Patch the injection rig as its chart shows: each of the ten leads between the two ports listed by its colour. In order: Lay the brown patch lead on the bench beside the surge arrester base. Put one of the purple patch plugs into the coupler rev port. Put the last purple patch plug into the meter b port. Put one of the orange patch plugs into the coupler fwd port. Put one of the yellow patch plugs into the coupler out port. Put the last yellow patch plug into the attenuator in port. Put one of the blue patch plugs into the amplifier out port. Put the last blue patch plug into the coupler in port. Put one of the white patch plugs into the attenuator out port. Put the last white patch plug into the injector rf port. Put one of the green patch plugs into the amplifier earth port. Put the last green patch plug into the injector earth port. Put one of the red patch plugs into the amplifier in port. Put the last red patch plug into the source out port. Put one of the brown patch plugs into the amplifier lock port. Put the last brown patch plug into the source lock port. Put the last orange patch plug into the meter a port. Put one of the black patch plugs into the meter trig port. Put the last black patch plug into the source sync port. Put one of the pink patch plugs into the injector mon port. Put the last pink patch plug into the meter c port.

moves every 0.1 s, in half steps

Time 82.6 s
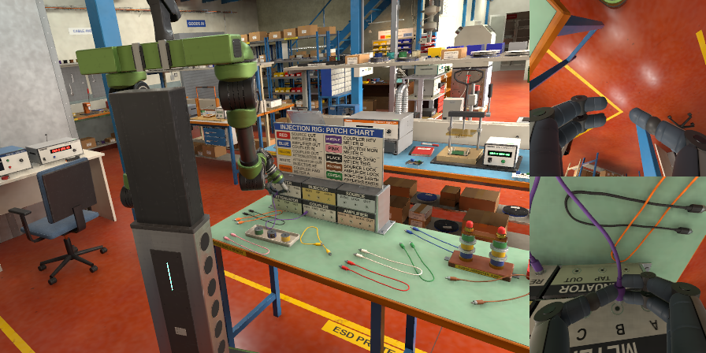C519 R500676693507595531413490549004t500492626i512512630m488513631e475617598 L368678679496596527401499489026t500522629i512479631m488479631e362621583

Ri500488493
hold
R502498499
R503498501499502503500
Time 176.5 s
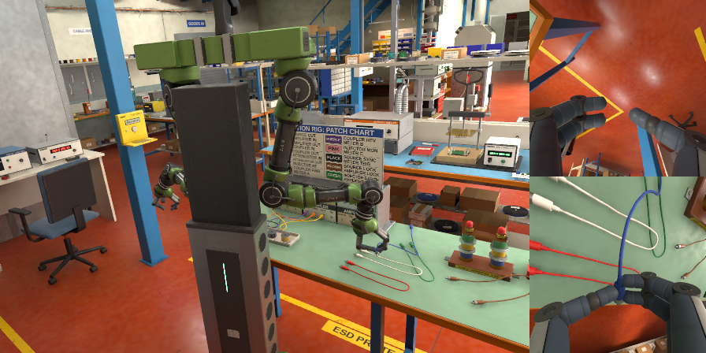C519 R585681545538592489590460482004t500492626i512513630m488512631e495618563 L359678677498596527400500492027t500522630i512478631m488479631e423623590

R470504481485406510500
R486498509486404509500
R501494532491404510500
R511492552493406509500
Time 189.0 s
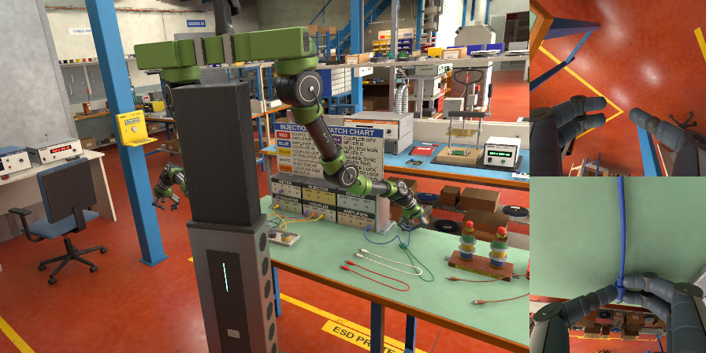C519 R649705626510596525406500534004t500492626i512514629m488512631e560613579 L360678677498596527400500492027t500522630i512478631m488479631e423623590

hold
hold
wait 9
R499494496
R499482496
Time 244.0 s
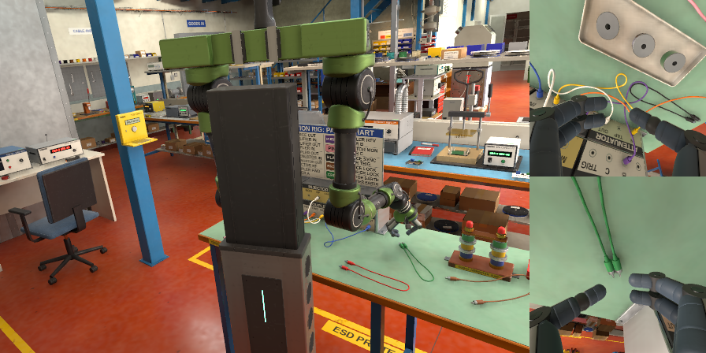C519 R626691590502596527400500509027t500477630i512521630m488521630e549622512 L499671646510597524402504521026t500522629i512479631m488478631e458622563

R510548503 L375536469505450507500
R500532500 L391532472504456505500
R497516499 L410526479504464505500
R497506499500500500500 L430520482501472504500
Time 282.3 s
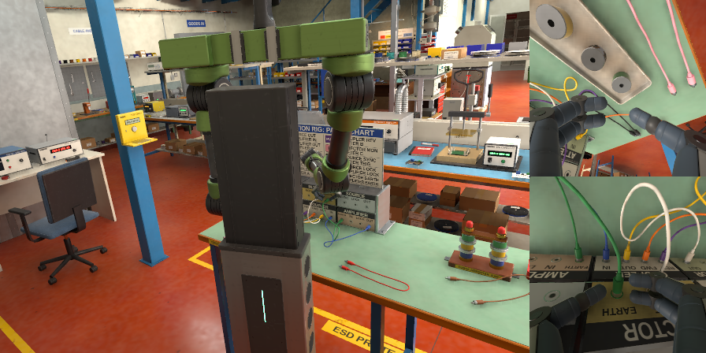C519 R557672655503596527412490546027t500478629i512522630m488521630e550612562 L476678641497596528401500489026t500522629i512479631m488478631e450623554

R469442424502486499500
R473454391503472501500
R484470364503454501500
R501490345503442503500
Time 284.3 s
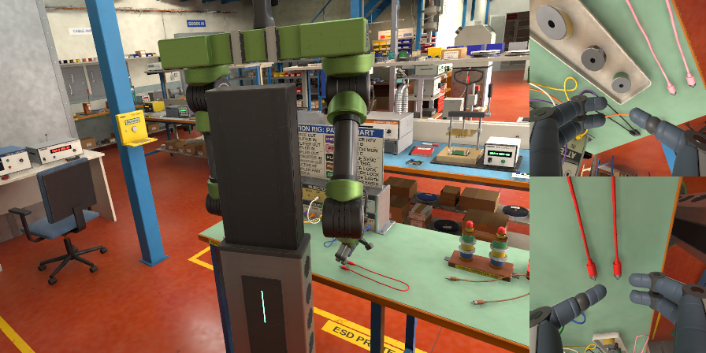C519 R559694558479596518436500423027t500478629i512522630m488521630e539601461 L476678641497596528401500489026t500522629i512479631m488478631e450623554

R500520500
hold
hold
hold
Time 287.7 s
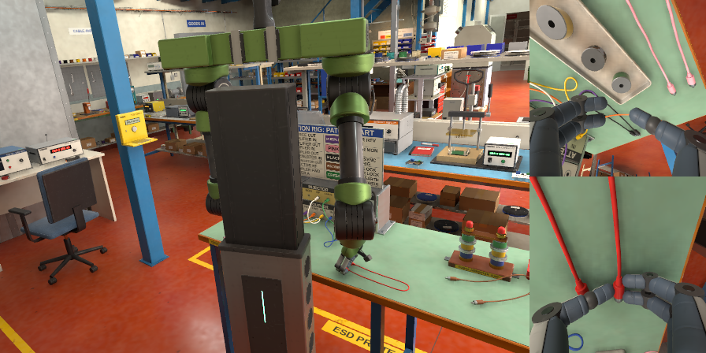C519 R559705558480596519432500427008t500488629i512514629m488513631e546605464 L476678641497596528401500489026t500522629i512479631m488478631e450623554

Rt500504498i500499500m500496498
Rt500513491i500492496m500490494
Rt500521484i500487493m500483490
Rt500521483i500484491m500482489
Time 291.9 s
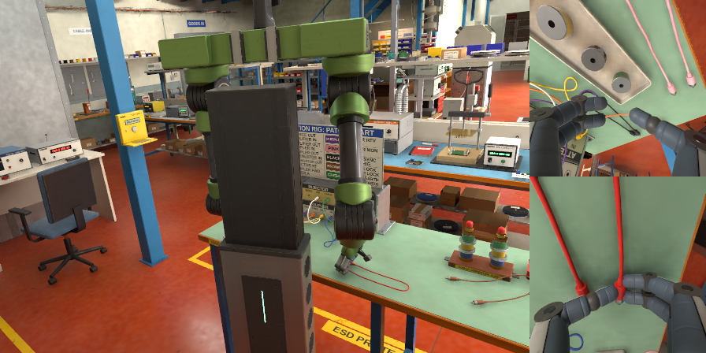C519 R559705558480596518432500426004t500492625i512513629m488513631e546605464 L476678641497596528401500489026t500522629i512479631m488478631e450623554

R500456500500502500500t500516488i500485491m500482489
R501434504t500513491i500488493m500485491
R505408513499504498500t500512493i500489494m500486492
R510388524497508497500
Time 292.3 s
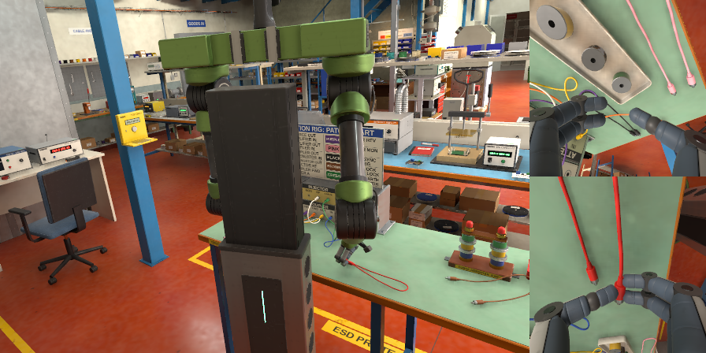C519 R559694559481596519431500428004t500492626i512513630m488513631e546602460 L476678641497596528401500489026t500522629i512479631m488478631e450623554

R514370540495514493500
R517360549493518492500t500513491i500488493m500485491
R519356559494522489500t500515489i500486492m500483490
R521356565495526487500t500517487i500484490m500482488
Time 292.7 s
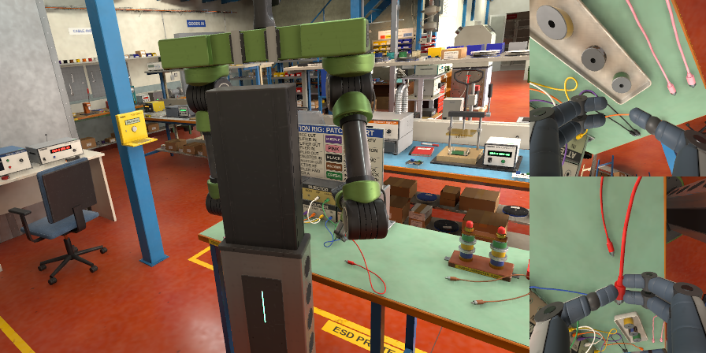C519 R562672568487598517424501435004t500492626i512513630m488513631e552603461 L476678641497596528401500489026t500522629i512479631m488478631e450623554

R518358570497530484500t500518486i500483490m500481488
R517358573496534482500
R515358573498538482500
R512358572500540481500
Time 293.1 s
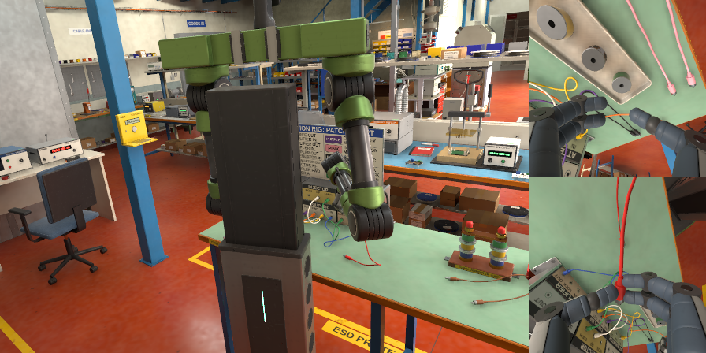C519 R566648580500598517414509450004t500492626i512513630m488513631e559612475 L476678641497596528401500489026t500522629i512479631m488478631e450623554

R511360573502544480500
R509364573504548482500
R509386573511554488500
R509422575516560497500
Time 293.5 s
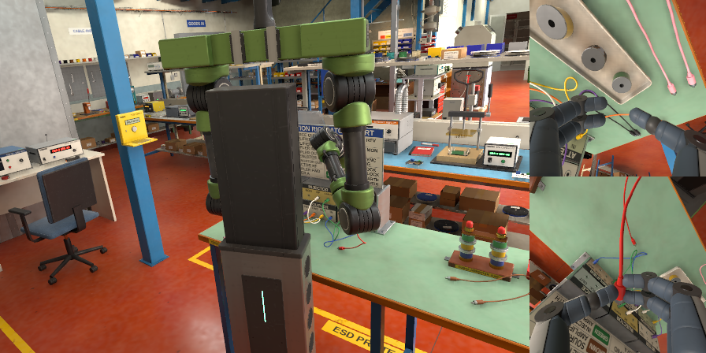C519 R568628592513597519405518476004t500492626i512513630m488513631e558621502 L476678641497596528401500489026t500522629i512479631m488478631e450623554

R509494573517560507500
R506564572517556513500t500515490i500486492m500483490
R504616566512550517500t500512493i500488494m500485492
R505638562510546518500t500513491i500488492m500485491
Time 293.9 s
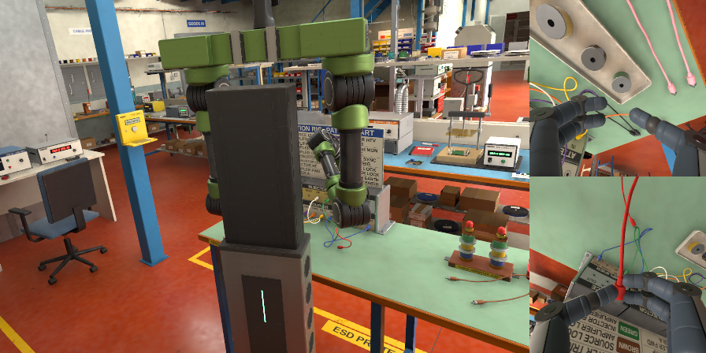C519 R569637604514596523401512508004t500492626i512513630m488513631e556623515 L476678641497596528401500489026t500522629i512479631m488478631e450623554

R504644560508542518500t500515489i500486491m500483490
R503648558507540519500t500517487i500484490m500481488
R503648558507538519500t500518486i500483489
R505646557507538519500
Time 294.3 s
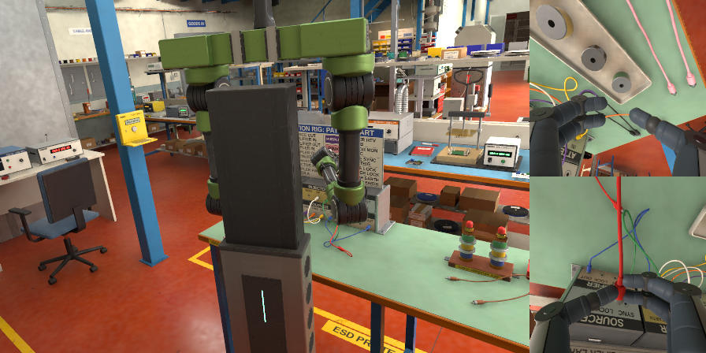C519 R569661614509597524405501531004t500492626i512513630m488513631e555623520 L476678641497596528401500489026t500522629i512479631m488478631e450623554

R510644558508536516500
R514642559505532515500
R521632560505526513500
R525620559504520511500
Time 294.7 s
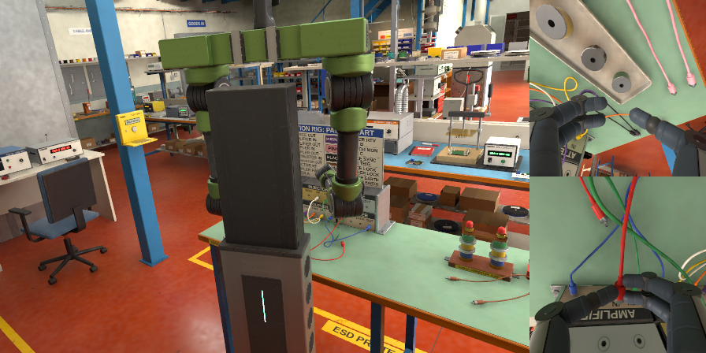C519 R572684624505597525412493547004t500492626i512513630m488513631e555622531 L476678641497596528401500489026t500522629i512479631m488478631e450623554

R530598555505514507500
R532578548
R528552537
R521534524
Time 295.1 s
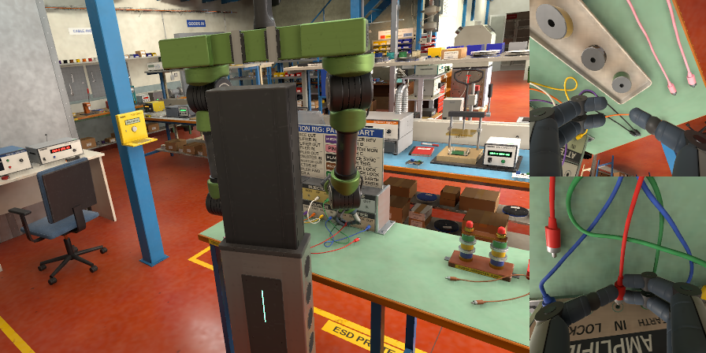C519 R577697633504596526414490551004t500492626i512513630m488513631e556620542 L476678641497596528401500489026t500522629i512479631m488478631e450623554

R513516512
Rt500517487i500484490
Rt500514491i500487493m500484491
R499500498t500512492i500488493m500485491
hold
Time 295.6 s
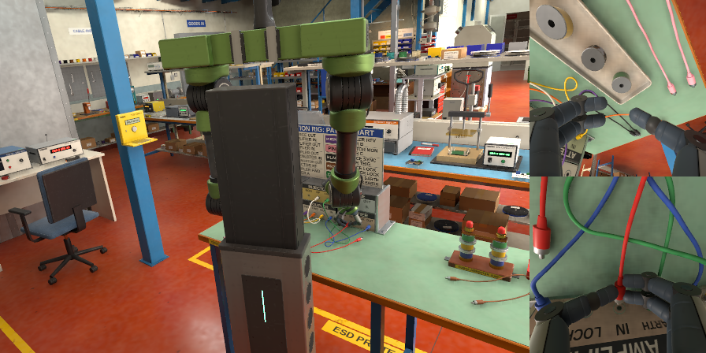C519 R578699634504596527414490551004t500492626i512513630m488513631e556619545 L476678641497596528401500489026t500522629i512479631m488478631e450623554

hold
R501498502
R503498503498498501500
R505498507496496501500
R507498508
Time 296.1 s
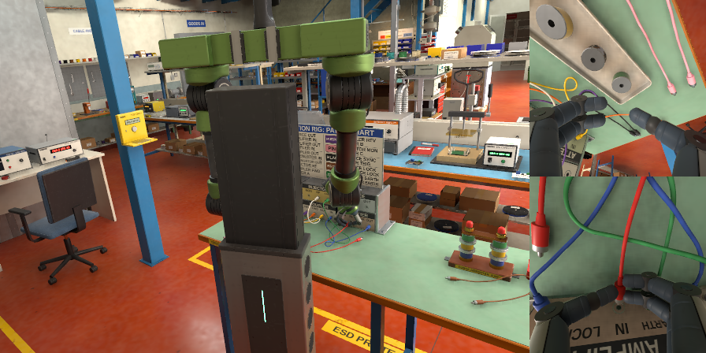C519 R578699634504597526414490550004t500492626i512513630m488513631e556619546 L476678641497596528401500489026t500522629i512479631m488478631e450623554

R508496512
R508496512
R508496512
R508498510
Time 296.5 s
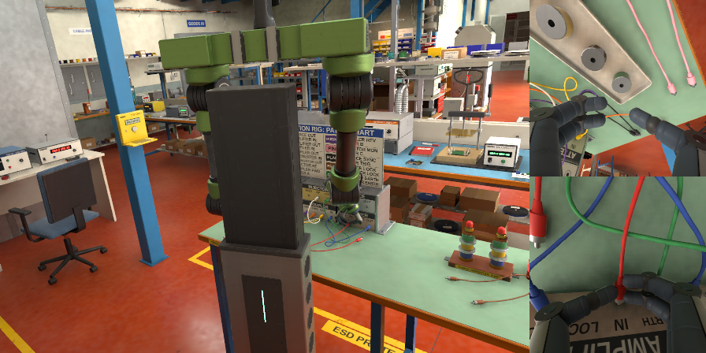C519 R579699636503597525414490549004t500492626i512513630m488513631e557618548 L476678641497596528401500489026t500522629i512479631m488478631e450623554

R510498511t500513491i500487493m500484491
R511498513501500502500t500515489i500485491m500483489
Rt500517487i500484490m500481488
Rt500518486i500483489m500480487
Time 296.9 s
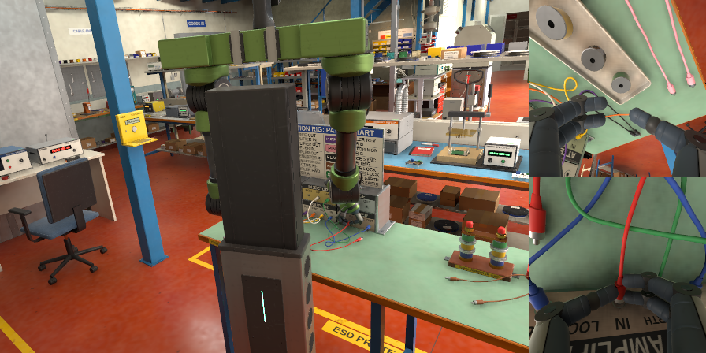C519 R580699637502597524414490549004t500492626i512513630m488513631e557617550 L475678641497596528401500489026t500522629i512479631m488478631e450623554

hold
hold
R510494516
R514494521
R519494525
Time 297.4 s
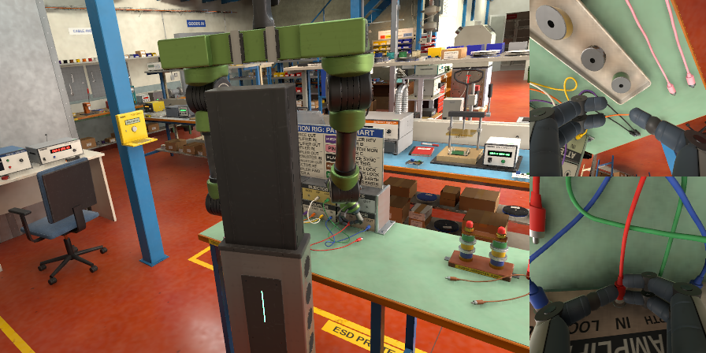C519 R581699637502597524414490549004t500492626i512513630m488513631e558617551 L475678641497596528401500489026t500522629i512479631m488478631e450623554

R520494527
hold
hold
R510494516
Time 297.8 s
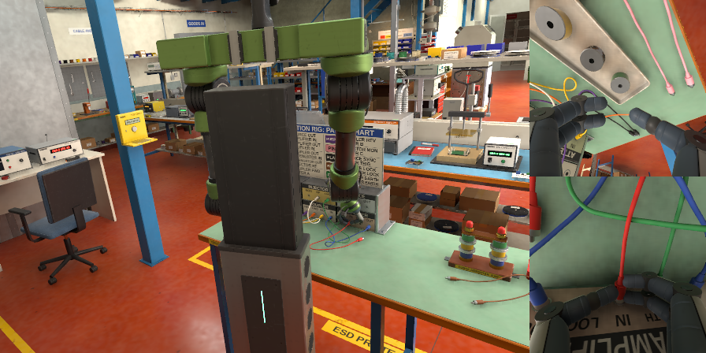C519 R581699638502597524414490549004t500492626i512514630m488513631e558617552 L475678641497596528401500489026t500522629i512479631m488478631e450623554

R505496509
R501496502
R497498497502500499500
R497498497
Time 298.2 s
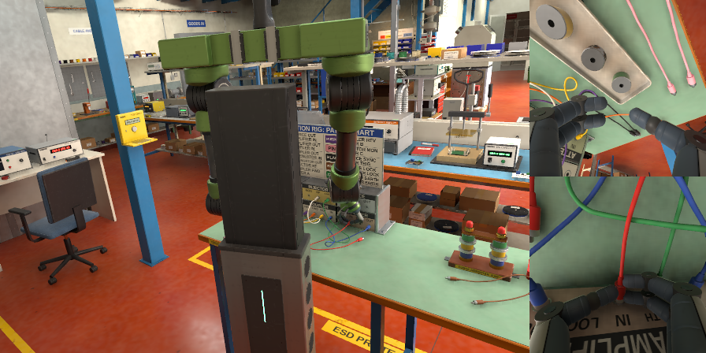C519 R581699638502597525414490549004t500492626i512513630m488513631e558617551 L476678641497596528401500489026t500522629i512479631m488478631e450623554

R497498497
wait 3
Ri500483490m500481488
Rt500511492i500489493m500487491
R497498499t500497500i500499498m500499497
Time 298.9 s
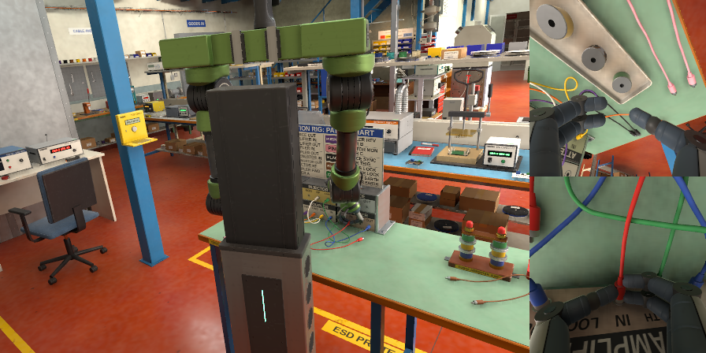C519 R581699638503597525414490549004t500492626i512513630m488513631e558617550 L476678641497596528401500489026t500522629i512479631m488478631e450623554

Rt500487503i500507500m500507499
Rt500485504i500509501m500509500
Rt500485504i500509501m500510501
Rt500494502i500504501m500505501
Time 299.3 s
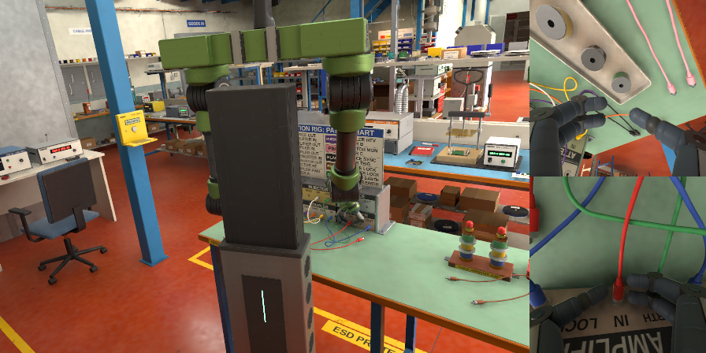C519 R580699638503597525414490549025t500478629i512520630m488520630e557617550 L476678641497596528401500489026t500522629i512479631m488478631e450623554

Rt500499500
hold
Rm500499500
Rt500501500
R501496497
R499492496
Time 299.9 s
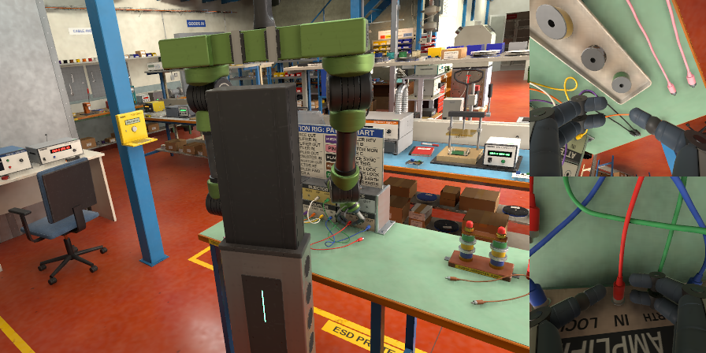C519 R581698638503597525414490549027t500478630i512522631m488521631e557617550 L476678641497596528401500489026t500522629i512479631m488478631e450623554

R498482494
R492472488
R485456476500502500500
R475442460503506501500
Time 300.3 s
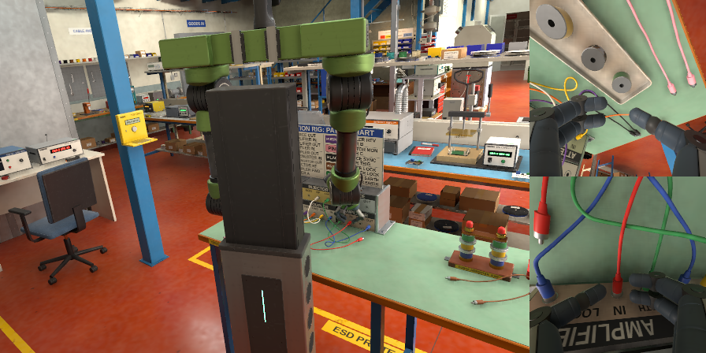C519 R579694636503597525414490550027t500478630i512522631m488521631e557618548 L476678641497596528401500489026t500522629i512479631m488478631e450623554

R474434439506520504500
R477430423511534507500
R493440420514554510500
R510452425519568512500
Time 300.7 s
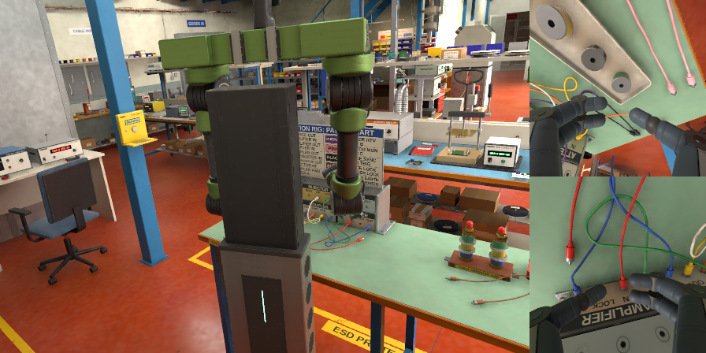C519 R576683625505595530426483565027t500478630i512522631m488521631e556621535 L476678641497596528401500489026t500522629i512479631m488478631e450623554

R528466435520578514500
R537478443522580514500
R545486448522582514500
R548492449522582514500
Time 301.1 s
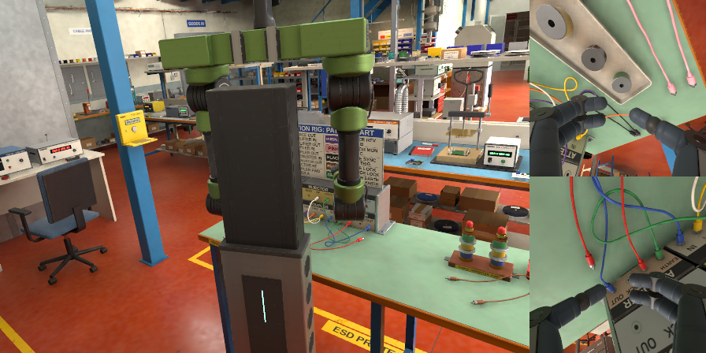C519 R583679616513592538463469588027t500478630i512522631m488521631e556623525 L476678641497596528401500489026t500522629i512479631m488478631e450623554

R549494453520584514500
R550496455520584514500
R553498458518584515500 L503498497500502500500
R554498460517582513500 L509498495
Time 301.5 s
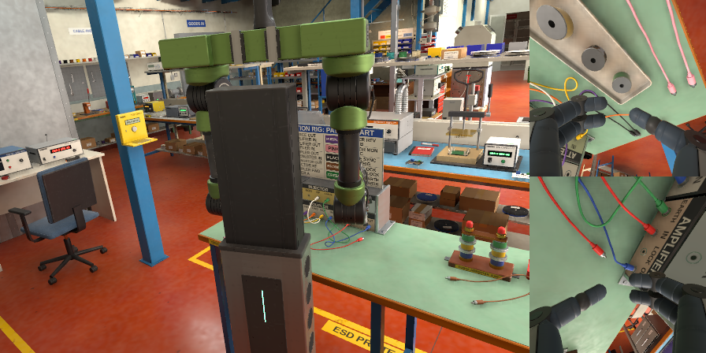C519 R591679609524589539510458590027t500478630i512522631m488521631e555623520 L476678641497596528401500490026t500522629i512479631m488478631e450623554

R556496461515582514500 L523498492500506500500
R554496462515584514500 L539498491500510500500
R556492461514584516500 L562496485497518499500
R556492461514584516500 L586494480497524499500
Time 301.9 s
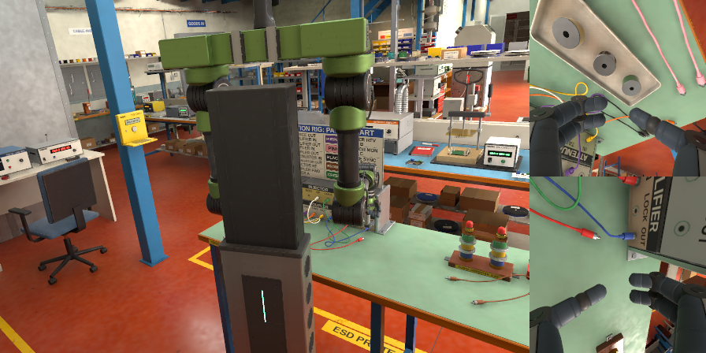C519 R601678603534588533552453571027t500478630i512522631m488521631e555623518 L483678640499596527400500496026t500522629i512479631m488478631e451623554

R556490461512584517500 L610492474499530498500
R557488463510584516500 L627492470500534500500
R557484463508584516500 L643492467500538500500
R557482463507584519500 L651490464500540500500
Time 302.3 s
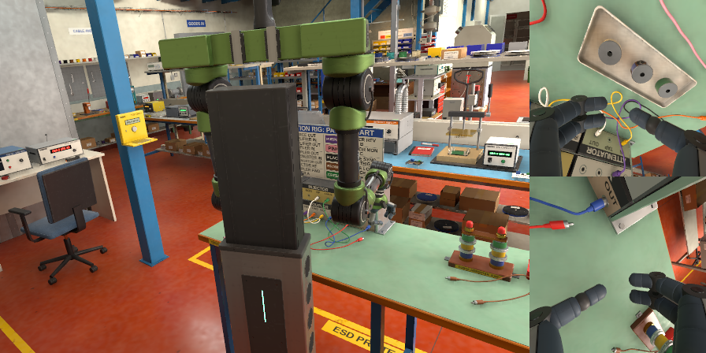C519 R610676596538590520583457536027t500478630i512522631m488521631e556623519 L504677635504596527401499515026t500522629i512479631m488478631e455623558

R558482461507584519500 L654490463499540498500
R558480461505584521500 L656490461499540498500
R560478460505582521500 L656488461499542498500
R560474460503582522500 L653488459499542498500
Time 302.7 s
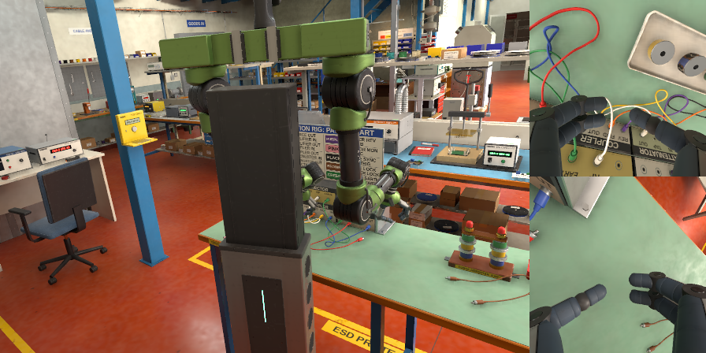C519 R620673590533594506594467492027t500478630i512522631m488521631e558623522 L530675629510596525407499538026t500522629i512479631m488478631e465621563

R560472460502582525500 L647488461499540498500
R560470458502582525500 L637488463499536498500
R561468456501582527500 L622488466499532498500
R561466456501582527500 L602490471501528497500
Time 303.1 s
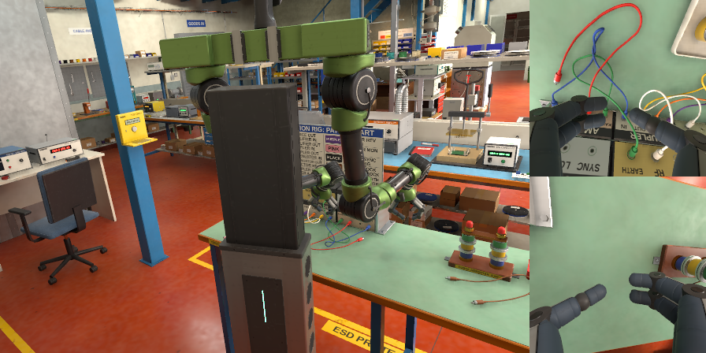C519 R630669583519598495584481449027t500478630i512522631m488521631e564622526 L552674623515596523417500555026t500522629i512479631m488478631e478618567

R562462453499582528500 L577492477501522497500
R560462454500580530500 L554494483501516497500
R561460451500580530500 L530496489
R561460451500580532500 L514496493
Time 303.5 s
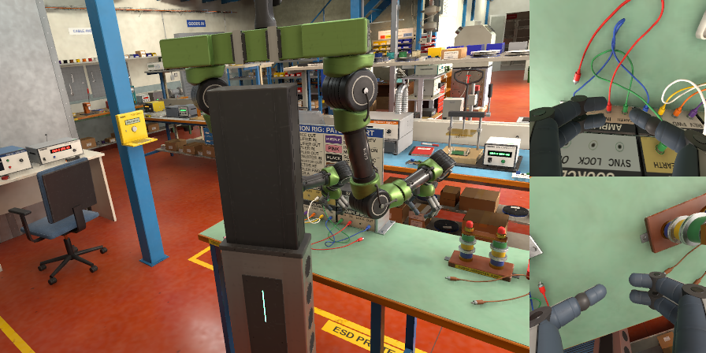C519 R640663575498600490555493417027t500478630i512522631m488521631e573621528 L562673621517596522422500562026t500522629i512479631m488478631e484616567

R558462452500576530500 L505498496500502500500
R554464456499572528500
R546468461500562523500
R538472468501552521500
